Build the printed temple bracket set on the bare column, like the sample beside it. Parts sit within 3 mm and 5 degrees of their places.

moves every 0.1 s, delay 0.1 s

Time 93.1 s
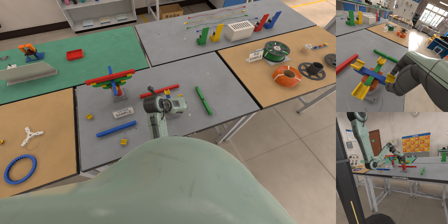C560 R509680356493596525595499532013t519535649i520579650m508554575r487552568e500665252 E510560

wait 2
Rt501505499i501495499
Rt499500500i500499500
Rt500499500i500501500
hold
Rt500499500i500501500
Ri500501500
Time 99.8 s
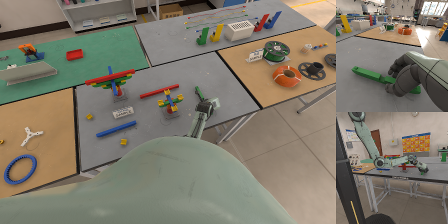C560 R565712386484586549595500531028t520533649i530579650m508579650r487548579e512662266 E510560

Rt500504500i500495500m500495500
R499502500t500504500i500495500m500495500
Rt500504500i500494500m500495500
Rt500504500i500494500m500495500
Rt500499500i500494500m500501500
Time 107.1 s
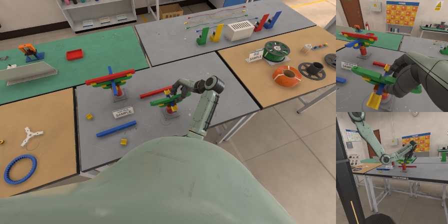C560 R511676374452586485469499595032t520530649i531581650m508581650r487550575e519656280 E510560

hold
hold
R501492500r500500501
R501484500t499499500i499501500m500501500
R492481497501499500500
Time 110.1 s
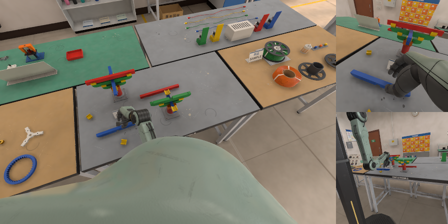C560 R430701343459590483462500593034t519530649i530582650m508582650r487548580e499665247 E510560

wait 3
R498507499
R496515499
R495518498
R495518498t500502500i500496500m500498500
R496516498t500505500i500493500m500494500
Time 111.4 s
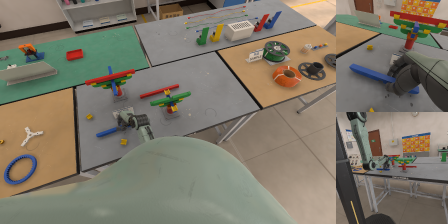C560 R427712342459590483462500593019t520535649i530572650m508574649r487548580e499665246 E510560

Rt500499500i500501500m500496500
Rm500495500
Rt500507498i500495498m500498499
Rt501518495i499490497m499495497r500500497
Rt502527491i498486496m499492495r500500496
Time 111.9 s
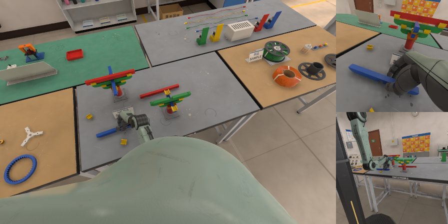C560 R427712342460590483462500593016t520535649i531571650m508569650r487548580e499665246 E510560

Rt503527491m499490495
Rr500500496
Ri497487495
R500499500r500500497
R502491501r500501497
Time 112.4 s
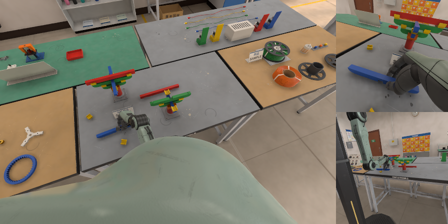C560 R427712342460590483462500593012t519538648i531569650m508570649r487548574e499665246 E510560

R505482502
R508474504500501500500r500501497
R512468504500504500500
R519462505500509500500r500501497
R525458505500514500500
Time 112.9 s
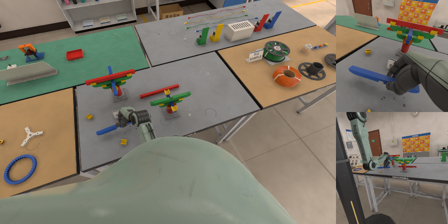C561 R430701344459590485465500594012t519538648i530569650m508570649r487550570e500665246 E510560

R528455506500517500500
R528455506500517500500r500502499
R529458507500517500500
R529462507500518500500
R530467507499518500500
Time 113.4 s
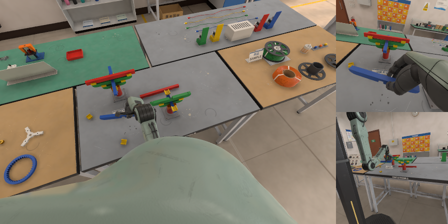C560 R446677347456590498495499600012t519538648i530569650m508570649r486552567e500665245 E510560

R530473507499518500500
R530479507500518499500
R531484507500519499500
R531488507500519499500
R530491507500519500500
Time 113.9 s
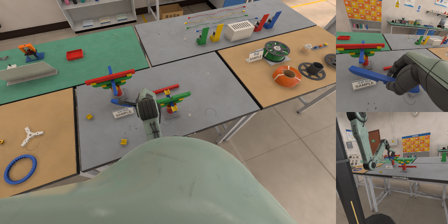C560 R463663352458590513530500595012t519538648i530569650m508570649r486552567e500665247 E510560

R530493508500519500500
R530496508500519499500
R530499508500519499500
R530502507500519499500
R530505507500519499500
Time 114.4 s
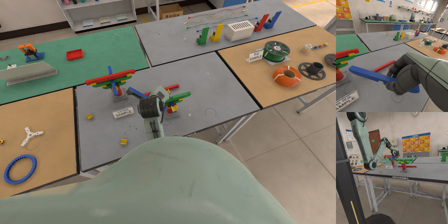C560 R480660356466590527562500578012t519538648i530569650m508570649r486552567e500665250 E510560

R530508508500518500500
R530510508500518500500
R530513507500519499500
R528514507500518499500
R525514507500516499500
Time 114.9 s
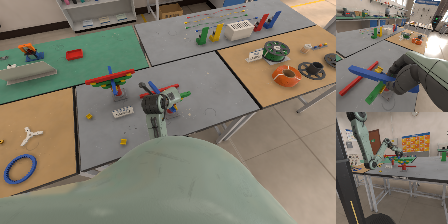C560 R496664360476590537584500555012t519538648i530569650m508570649r486552567e500665251 E510560

R519510505500512499500
R512506503500508499500
R506503501500505500500
R502501500
Rt504525491i498486494
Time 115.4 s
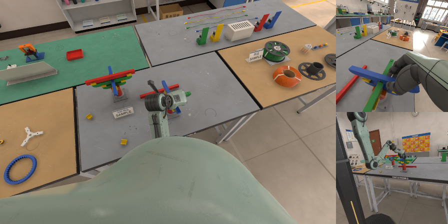C561 R507670363486590541594500533012t519538648i530569650m508570649r486552567e500664253 E510560

R500500500
hold
hold
R500500500
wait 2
R500502499501501500500
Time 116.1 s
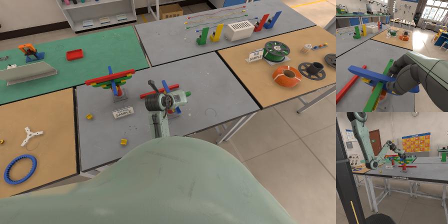C560 R507670363486590541594500533012t519538648i531569650m508570649r486552567e500664253 E510560

R500505499502502501500
R499506499502502501500
R499506499
R500507500
R501507500500501500500
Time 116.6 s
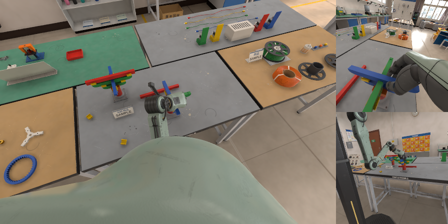C560 R507672363486589543595500531012t519538648i531569650m508570649r486552567e500665251 E510560

R500506500
R500504500
R500502500t505525492i497485495
R500501500
hold
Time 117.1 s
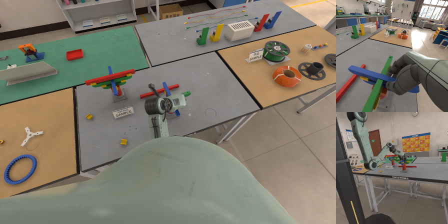C560 R507675363487589543595500530012t519538648i531569650m508570649r486552567e500665250 E510560

hold
hold
hold
hold
Rt502513496i498492497m500495498
Rt500500499i500499500m500499500
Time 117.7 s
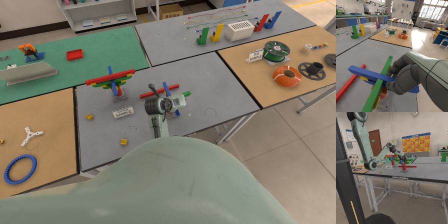C560 R507675363487589544595500530012t519538649i531569650m508570649r486552567e500665250 E510560

Rt500499500i500501500m500501500
hold
Rt500501500i500501500m500501500
R500500500t501500500i500501500m500501500
Rt501496500i500505500m500505500r500500501
Rt501492500i499512499m500509500r500498505
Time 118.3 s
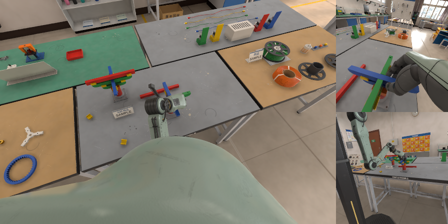C560 R507675363487589543595500530017t519535649i531571651m508572650r486552567e500665250 E510560

Rt500493500i499510500r500499506
Rt500498500i500506500r500499506
Rt500502500i500501500r500499506
Rr500498505
R500497499r500498505
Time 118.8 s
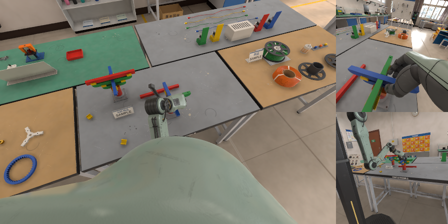C560 R507675363487589543595500530033t520529649i531581650m508581650r487550575e500665250 E510560

R501490498
R501483497
R502480495
R502482494
R502487494
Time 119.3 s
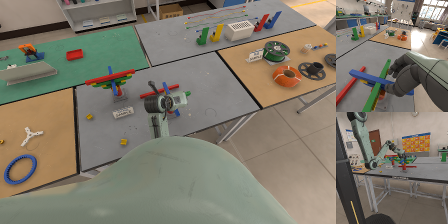C560 R508668361487589544595500530031t520531649i531581650m508581650r487548580e500665251 E510560

R501492496
R500497498
hold
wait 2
Rt499496501i499507502m500496497
Rt499482502i497521503m499481483
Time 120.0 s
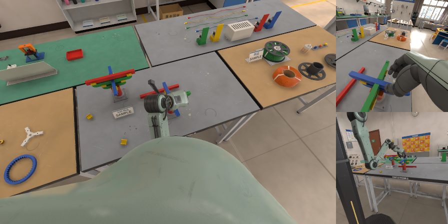C560 R508665360487589543595500530031t520531649i531581650m508581650r487548580e500665252 E510560

Rt499469501i493533501m499475464
Rt501466499i494534497m499478452
Rt501474497i493523495m501491460
Rt501485497i495511497m501497481
Rt500493498m501499493
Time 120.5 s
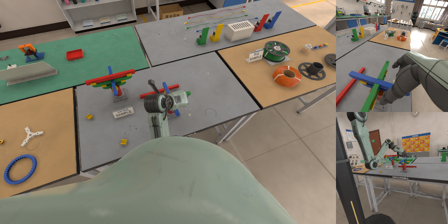C560 R508665360487589543595500530074t520494649i523621650m507552599r487548580e500665252 E510560

Rm500500496
R499500500500499499500t500504501i500499501
R493497497498497497500t500509501i500497501
R484495492496494495500t500511501i500493501
R476495489494491493500t499511500i499491501
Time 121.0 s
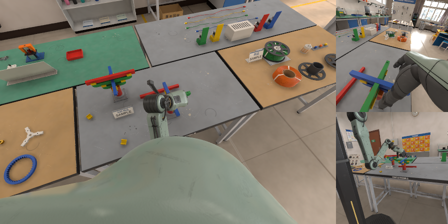C560 R507665359488590542595498532077t520492649i520623649m508553590r487548580e499665252 E510560

R471498487492489491500t499511500i499490500
R469502486492488490500t500511500i500490500
R469506485492488490500t500511500i500490500
R469511485492488490500t500511500i500490500
R469514486491488490500t500510500i500489500
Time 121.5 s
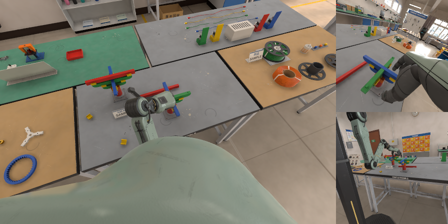C561 R491665351497596528585488551051t520509649i520607650m508553590r487548580e497665251 E510560

R469518486491488490500t500509500i500489500
R468520485492488490500t500508500i500489500
R468521485492488490500t500500499i500497500
R469521485491488490500t501509498i501489498m500500497r500500498
R469521485491488491500t500500499i500497500m501500500r500500501
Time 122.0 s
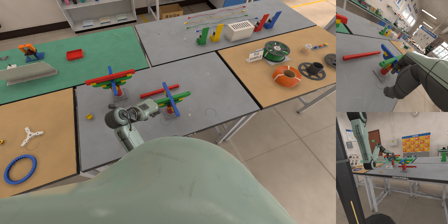C560 R474675342513598514568481571031t519522649i520592650m508552590r487548580e495665249 E510560

R468521485492488491500i500497500m500500501r500500501
R468521485492488490500t501507500i501491499m500500499r500500499
R468521485491488490500t500499501i499500500m500500501r500500499
R468520485491488491500t500501501i500499500
R468519485492488491500t499497501i499506501r500500501
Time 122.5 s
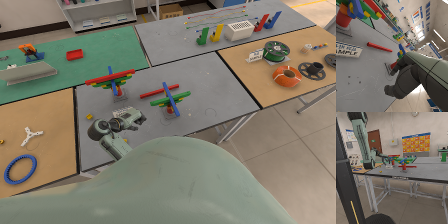C560 R459686334529595504548482586022t520527648i521583649m508552588r487548579e491664250 E510560

R468518485492489491500
R468518484491489491500t500499500
R468518484491488490500
R469517485492488490500
R471515486492489492500
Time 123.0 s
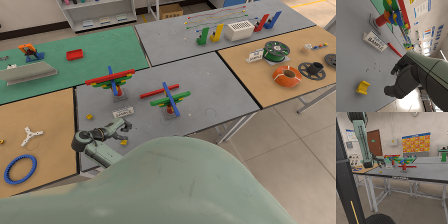C560 R440697324550587498521490597027t519524649i520588650m508552590r487548580e482663252 E510560

R474513487493491493500
R482510490495493495500
R489506494497496497500
R494503497498498499500
R497501499
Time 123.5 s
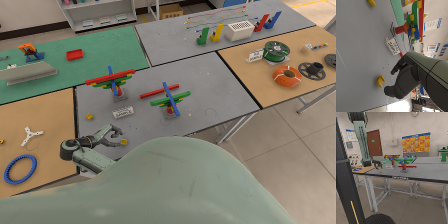C560 R429703318561579498506499600027t519524649i520588650m508552590r487548580e474660254 E510560

hold
hold
hold
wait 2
R503507500500499500500
R506514499
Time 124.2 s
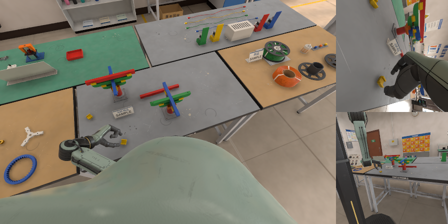C560 R428703318561579497504500600027t519524649i520588650m508552590r487548580e473660254 E510560

R507517499
R506517500t500502500i500497500
R506515500t500506500i500494500
R505511499
R502506499t500505500i501494500
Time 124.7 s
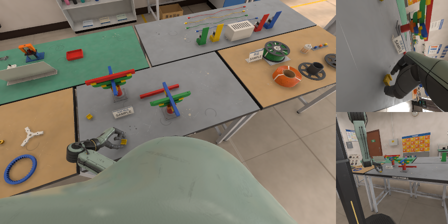C560 R431712317562579498504500600024t520526649i520586650m508552590r487548580e476661253 E510560

Rt500504500i501494500
Rt500504500i501494500
Rt500504500i501494500
Rt500501500i500498500
Rt500504499i500495499m500500498r500500499
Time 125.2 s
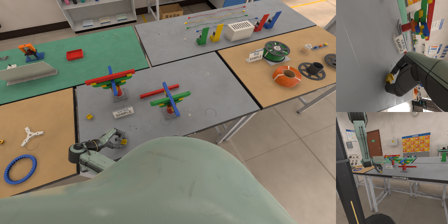C560 R432713317562579498504500600014t520532649i521578651m508552590r487548580e477661252 E510560

Rt501509498i501491497m500499496r500500496
Rt501511497i502490497
Ri501490497m500500496r500500496
Rt500512497i501489497m500500496r500500497
Rm500500496r500500497
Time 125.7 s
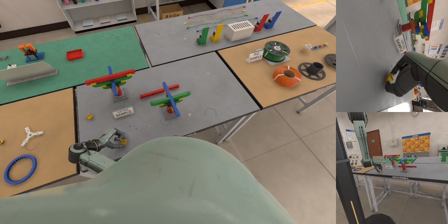C560 R431713317561579498504500600013t520533648i521577650m508552585r487548575e477661252 E510560

Rt501511498m500500496r500501497
R500498500
R498492501m500500496r500501497
R496484501
R496477503m500501497r500501497
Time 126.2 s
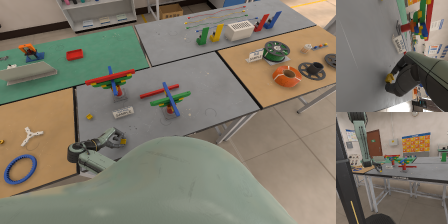C560 R431711317562579498504500600013t519533649i521577650m508552579r487550571e476661252 E510560

R500474507500498500500
R512473515500496500500
R525474523500495500500m500501498r500501499
R530473527500494500500
R531472527501493499500
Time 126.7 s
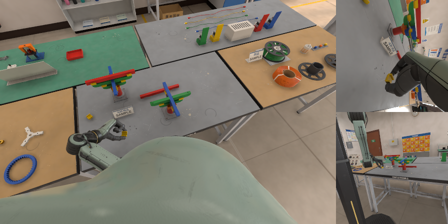C560 R436698324561579501498500600013t519533649i521577650m508553577r487551568e480662253 E510560

R530471526501493499500
R529470526501494499500
R528469526501494500500
R529469526501493500500
R529469526501493499500
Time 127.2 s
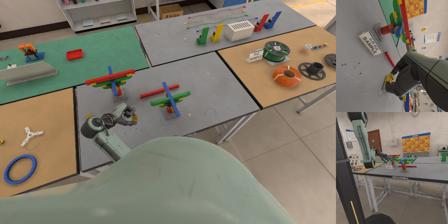C560 R454680341560580510484500599014t519533649i521577650m508554575r487551568e487663253 E510560

R529470526501494499500
R529475527501494500500
R530481527501493500500
R527490524501494499500
R522498519501495499500
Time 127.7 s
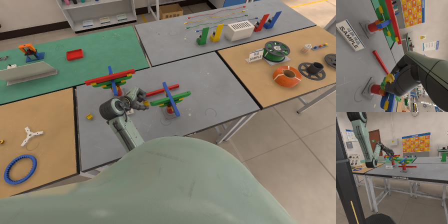C561 R470666356558579518472499596014t519533649i521577650m508554575r487551568e490663257 E510560

R515502513501497500500
R509503508501498500500
R505503504
R502502502
hold
